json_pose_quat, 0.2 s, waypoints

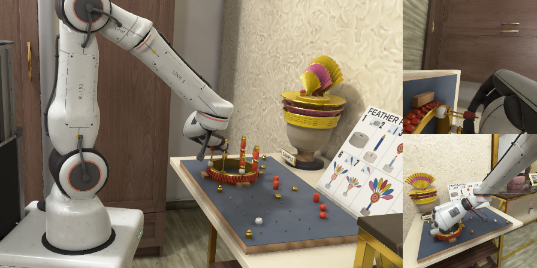R 364 415 100, 47 65 -59, -80 60 2, 2, tips 24 49 155, 26 82 156, 9 64 89, -14 61 80, -31 60 72. Camera 378 -963 527, -4 96 -27, 100 6 6
{"arm": {"position": [0.364, 0.415, 0.100], "rotation": [0.400, -0.396, 0.799, 0.211], "gripper": 0.002, "thumb": [0.024, 0.049, 0.155], "index": [0.026, 0.082, 0.156], "middle": [0.009, 0.064, 0.089], "ring": [-0.014, 0.061, 0.080], "little": [-0.031, 0.060, 0.072]}}

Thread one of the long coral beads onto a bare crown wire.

{"arm": {"position": [0.364, 0.415, 0.079], "rotation": [0.401, -0.396, 0.799, 0.211], "gripper": 0.000, "thumb": [0.026, 0.056, 0.152], "index": [0.027, 0.078, 0.155], "ring": [-0.015, 0.061, 0.080], "little": [-0.030, 0.059, 0.073]}}
